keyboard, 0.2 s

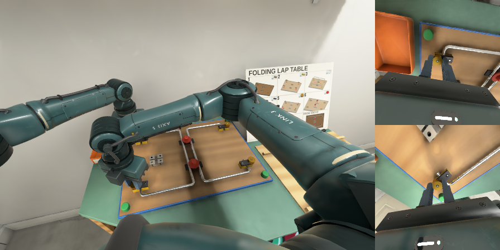R -164 422 212, 1 100 0, 96 -1 -28, 23. L -210 421 407, 1 100 0, 99 -1 14, 23. Base. Head -19 41. Camera 472, 0 66 75, 100 0 0

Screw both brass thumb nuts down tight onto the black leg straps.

R> x3 L> r1 e11 x4
